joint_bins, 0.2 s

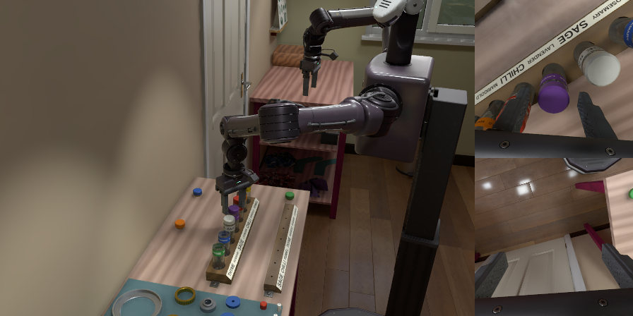R joints 162 57 -146 119 -84 33 136, 397 -320 365, 0 0 -100, 0 100 0, 110. L joints 102 54 -122 103 -66 1 110, 463 276 124, 1 -1 -100, 47 88 0, 56. Torso joints 872. Base. Camera -45 1392 912, 36 -82 -44, -91 -41 1

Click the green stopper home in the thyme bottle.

128 128 128 128 128 128 128 255 133 129 132 134 121 130 133 130 128 128 128 128
